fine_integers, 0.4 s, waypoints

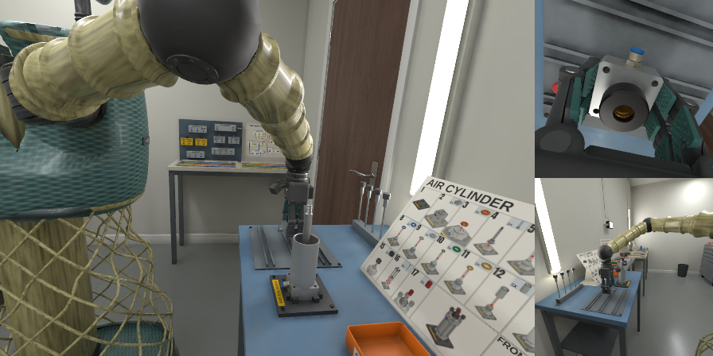R 669 -192 69, 0 0 -100, 2 100 0, 60. Base. Camera 471 -862 376, 16 96 -22, 99 -15 6
66863,-19209,6926,-356,-31374,9,5951,0,0,0

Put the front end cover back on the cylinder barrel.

65457,-29254,19310,-352,-31369,15,4978,0,0,3
